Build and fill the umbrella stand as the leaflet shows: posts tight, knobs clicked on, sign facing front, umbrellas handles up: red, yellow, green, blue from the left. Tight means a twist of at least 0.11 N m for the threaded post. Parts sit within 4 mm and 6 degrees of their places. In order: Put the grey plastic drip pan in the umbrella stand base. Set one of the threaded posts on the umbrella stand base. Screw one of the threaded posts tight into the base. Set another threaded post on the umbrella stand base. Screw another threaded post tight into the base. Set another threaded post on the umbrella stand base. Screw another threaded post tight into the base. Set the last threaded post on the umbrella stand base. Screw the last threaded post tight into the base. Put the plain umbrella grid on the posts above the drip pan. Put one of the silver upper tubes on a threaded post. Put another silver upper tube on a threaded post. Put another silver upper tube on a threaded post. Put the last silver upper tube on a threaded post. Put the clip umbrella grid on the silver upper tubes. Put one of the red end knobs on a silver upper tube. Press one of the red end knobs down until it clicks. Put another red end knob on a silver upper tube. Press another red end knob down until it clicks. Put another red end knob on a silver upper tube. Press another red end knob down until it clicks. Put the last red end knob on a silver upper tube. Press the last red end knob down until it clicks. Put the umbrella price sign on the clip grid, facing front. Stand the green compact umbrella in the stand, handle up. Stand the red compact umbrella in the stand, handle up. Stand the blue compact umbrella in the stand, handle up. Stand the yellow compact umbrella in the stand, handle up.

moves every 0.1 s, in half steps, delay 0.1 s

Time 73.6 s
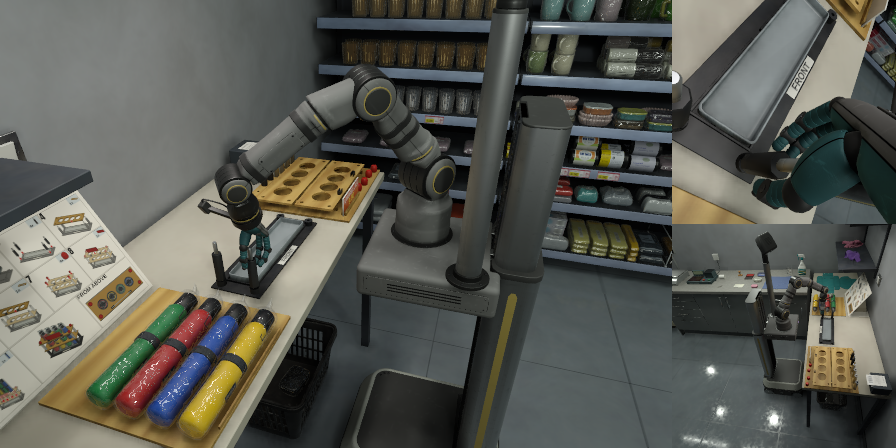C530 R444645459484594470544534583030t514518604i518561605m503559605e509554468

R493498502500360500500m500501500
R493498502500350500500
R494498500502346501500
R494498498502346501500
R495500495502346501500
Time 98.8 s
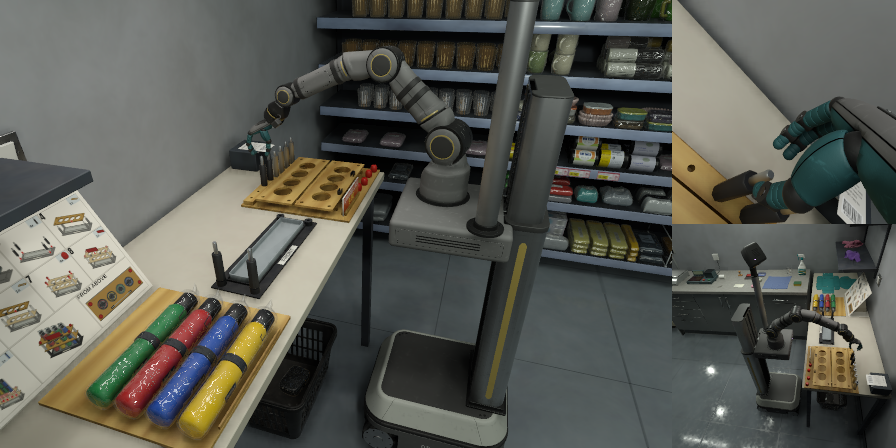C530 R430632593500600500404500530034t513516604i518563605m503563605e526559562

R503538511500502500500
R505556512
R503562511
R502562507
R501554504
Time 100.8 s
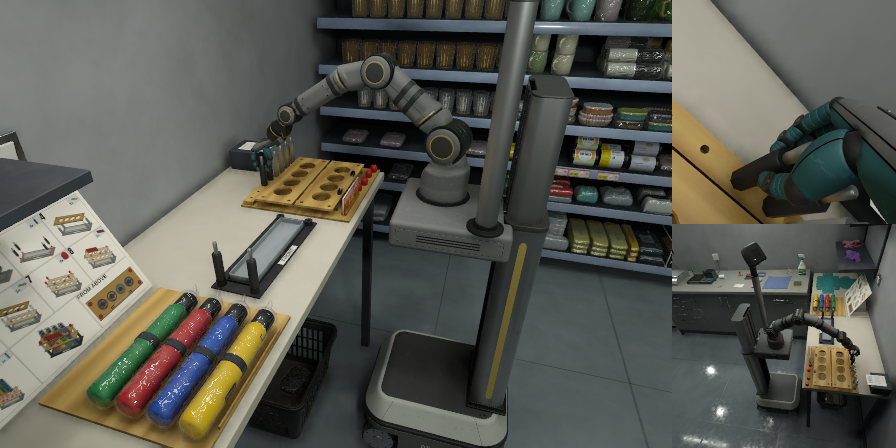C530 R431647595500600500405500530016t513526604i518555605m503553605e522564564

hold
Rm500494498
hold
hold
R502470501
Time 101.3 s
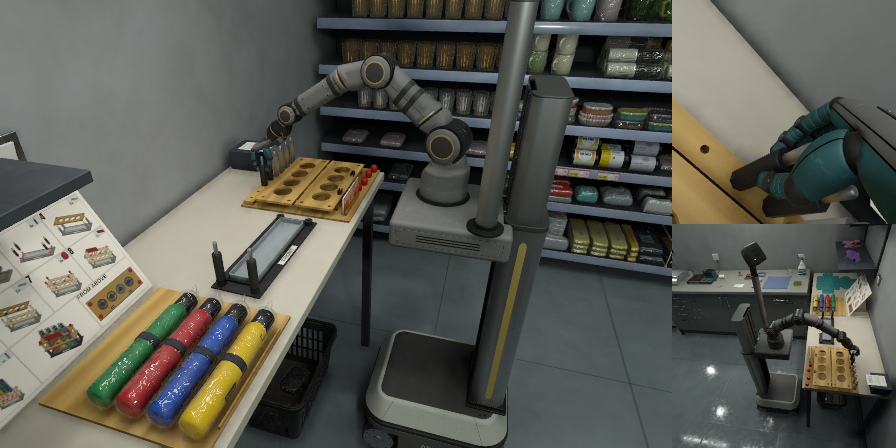C530 R431647595500600500405500530016t513525604i517554605m503552605e522564564

R502444499500498500500
R506430485500486500500
R512436470500472500500
R516458455501456498500
R521476444499444498500t501520493i500485495
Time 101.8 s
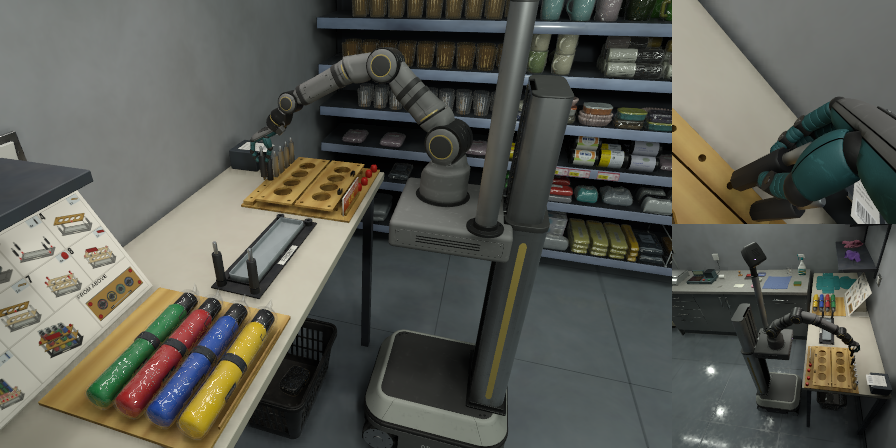C530 R432637592500600500402500522016t513525604i517554605m503552605e526561564

R524490434498436499500t501523491i500483494m501493497
R525496428498430499500t502526490i500481493
R526498426499428502500t502527488i499481492m501492496
R526498426499426502500
R526498424499426502500t503526489i499482493
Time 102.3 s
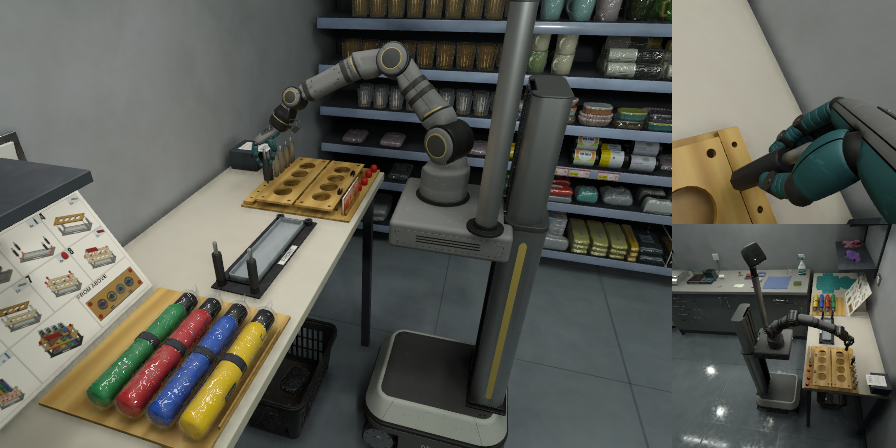C530 R437635578500600501403500476015t512526604i518554605m504552605e532559571

R526500424498426499500
R526500424498426499500
R526500424498426499500t503524490i498483493m500492497
R528500425498424499500t504523491i497484494m500493497
R528500425500426500500t504522491
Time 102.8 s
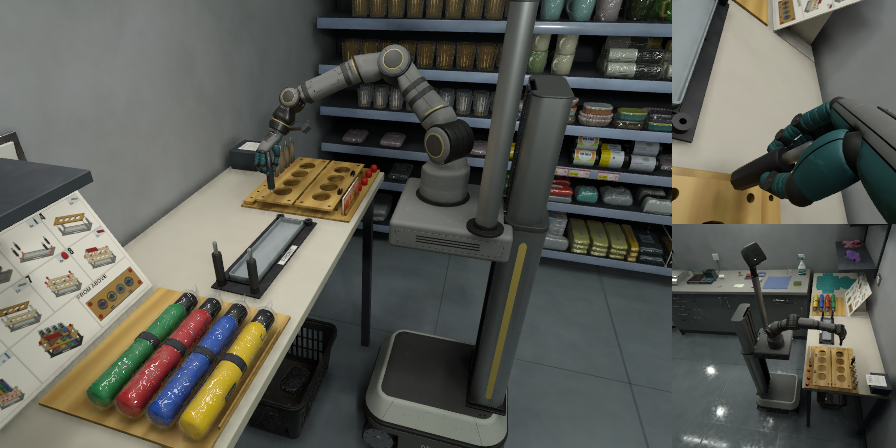C530 R442635562500600500428500431015t512526604i520553605m504553605e534563577

R526500426500426500500i497485494
R526502426500428500500
R524506432498434499500t504518493i499486495m500495498
R522514442499442498500t503515495i500488496m500496499
R516530455501456498500
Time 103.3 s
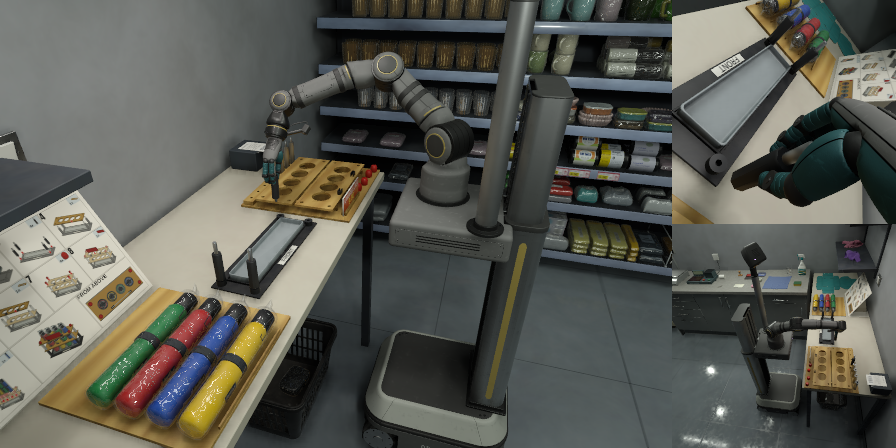C530 R447636548499600500470500405016t513525604i518554605m504553605e529568577

R511544466500468500500t502517494
R507540481500482500500i498487496
Rm500495498
Rt502518494i499486495
hold
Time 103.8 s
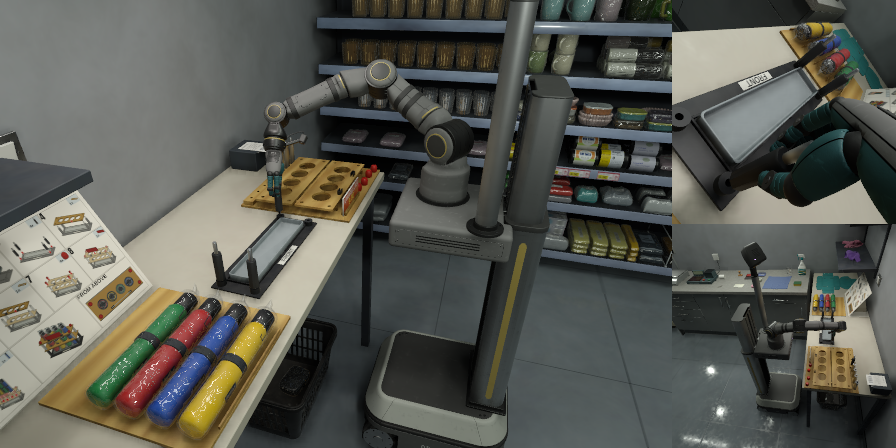C530 R449642542500600500488500401016t513526604i517555606m503553605e524573576

hold
R503502505496500499500
R504506507492500498500
R502510507
R501510502
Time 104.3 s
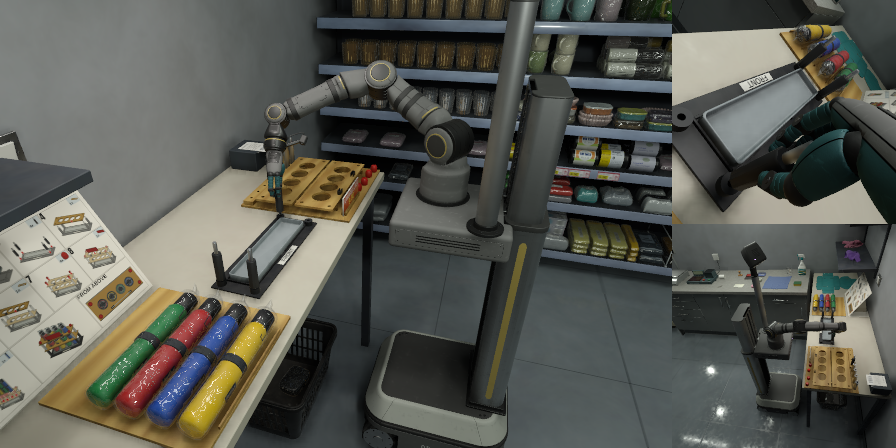C530 R450643543500600497488498401015t513525604i519554605m503552605e524573577

R498510499498500499500
R499508498
R498510499
R500510500
R502510501
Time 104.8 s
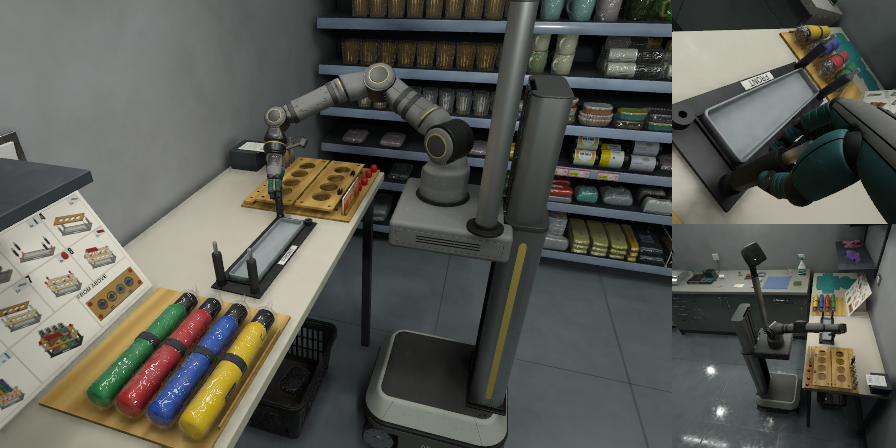C530 R450645543501600496488496401015t513525604i519554605m503552605e523575578

R502508501
R500506500t502519493i498486495
Rt503522491i498484494m501495498
Rt503525490i498482493m501494498
Rt503527488i499480492m501493497
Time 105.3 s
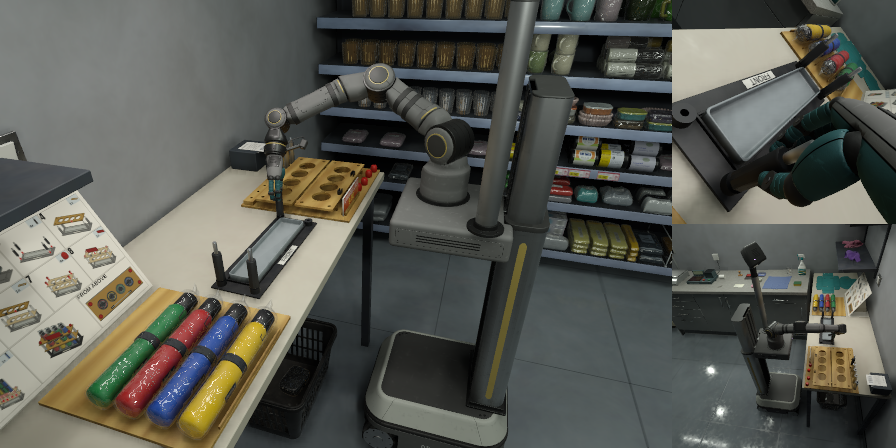C530 R450646543501600496488496401015t513525604i518554605m503552605e523576578

Rm500493497
hold
R500506500500520500500t503525490i499481493m500494498
R500506500500558500500
R501504498500598500500t503523490i499482493m501495498
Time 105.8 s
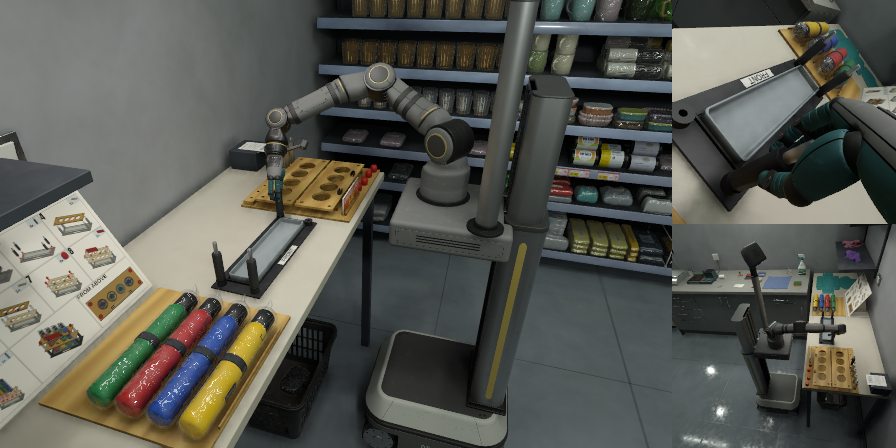C530 R450646543500600496482496402015t513526604i518554605m503552605e524575578

R501504498500626500500
R502506501498618501500t501512496i499491497m500498499
R502506501498580501500t500501500i499501500m499500500
Rt501500500i499502500m499501500
R499504502500516500500t501500500i500503500m500502500
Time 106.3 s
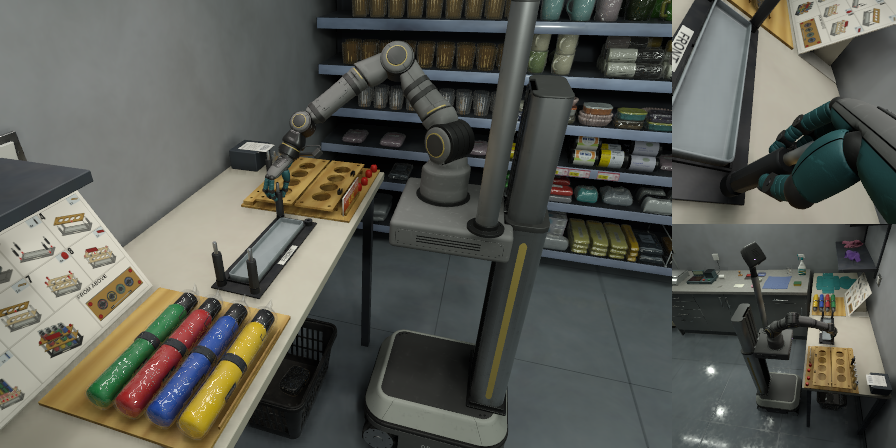C530 R450646542498600497424496435017t512523604i518554605m503552605e534560574

Rt501499500i500503500m500502500
Rt501498500i500503500m500503500
Rt501495500i500505500m500507500
Rt500495500i500503500
Rt500497500
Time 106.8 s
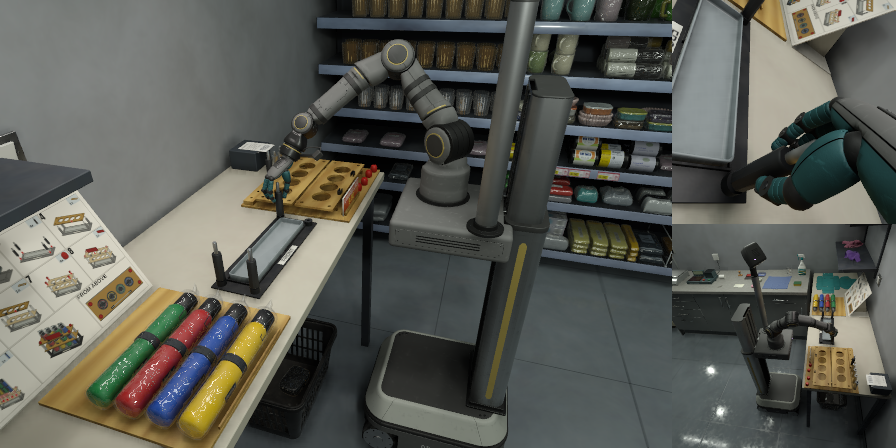C530 R450647543498600497421496438026t513520604i518560605m503558605e535559573

Rm501502500
R498496499505474495500
R497490495518430488500
R497488495527388484500
R499492496533364484500
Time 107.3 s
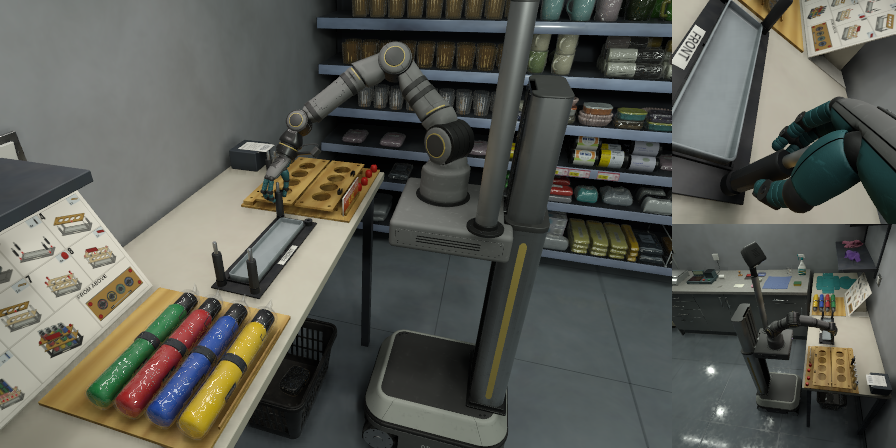C530 R450646542501600502436502423030t513518604i518560605m504561605e533561573

R502496499534354488500
R504500499535352495500
R506500500532350502500
R508500500531350508500
R508500500525376509500t500504500i500496500m500496500
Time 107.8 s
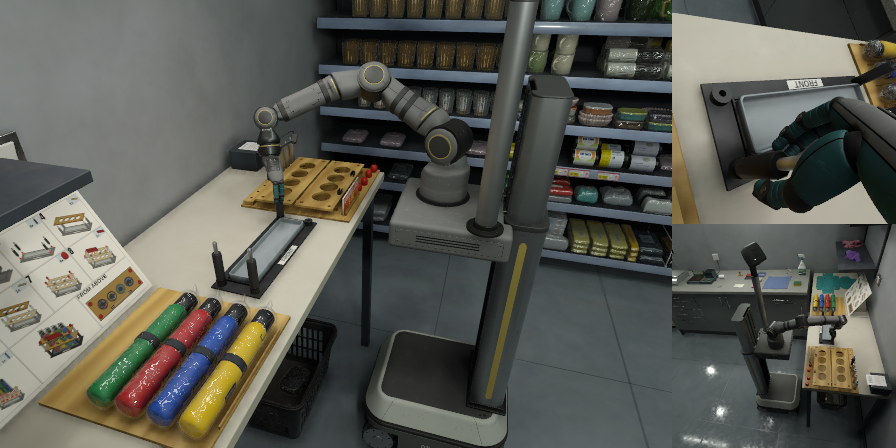C530 R450645542490597523531525408030t513518604i518560605m504561605e518572568

R504498501515420506500
Rt500504500i500496500m500496500
Rt500503500i500495500m500496500
Rt500503500i499500500m500496500
Rt499499501i499499500m500498501
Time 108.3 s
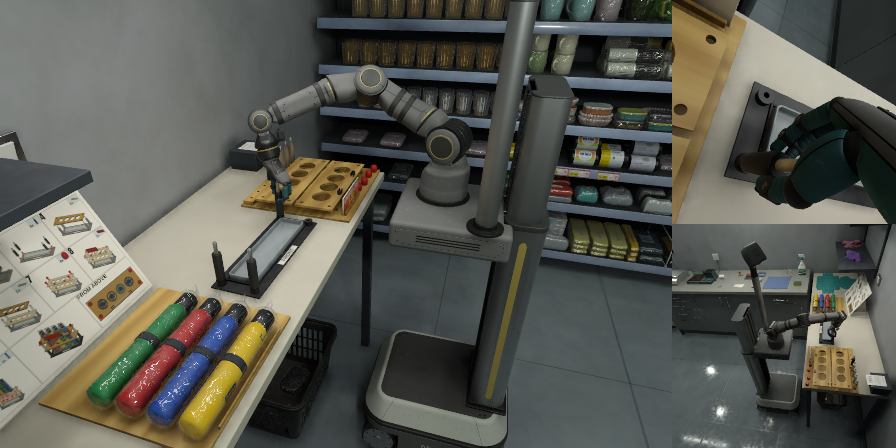C530 R450645542476594524567534434022t513522604i518557606m504555605e515574564

Rt500507498i499494498m500499499
Rt501515496i500488497m500497499
R500500500500526500500t501513496i500490497
R498500499499572502500t501514496i500489497m500497499
R495500497499614502500
R494500498500640500500t502516495i499488496m500495498
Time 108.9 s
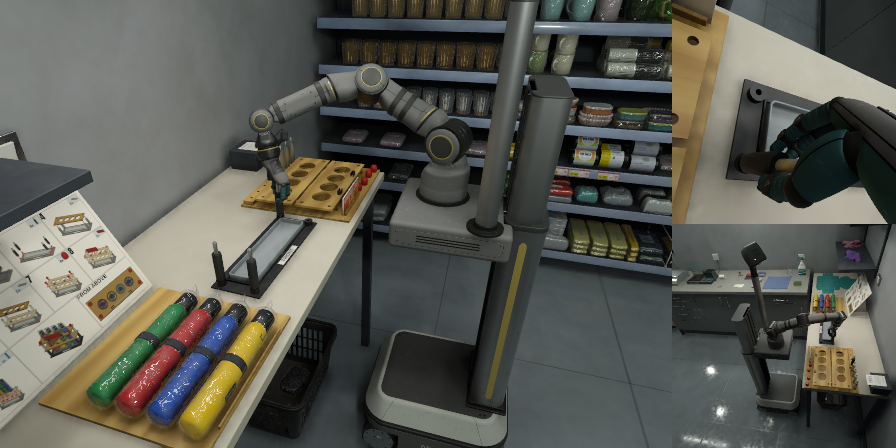C530 R450645542481594529551534421019t512524604i518555605m503554605e516573564

R492500498500650500500t503516495
R492498500500654500500
R491498502499654502500t504519494i499488496
R493498504499654502500t504518495i499489497
R495498505498654501500t505520493i499487496
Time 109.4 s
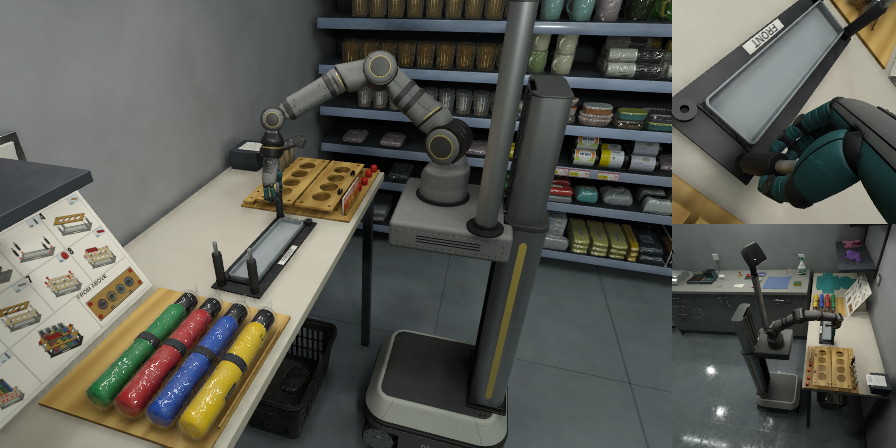C530 R449645542516594531457535417018t511523604i518554605m503553604e521564562

R495498505498656501500t505523492i499486495m501495498
R497498505499656502500t505524491i499485495m501494498
R498498506499654502500
R498498506500654500500t506523491m500494498e507480427
R501500504500654500500
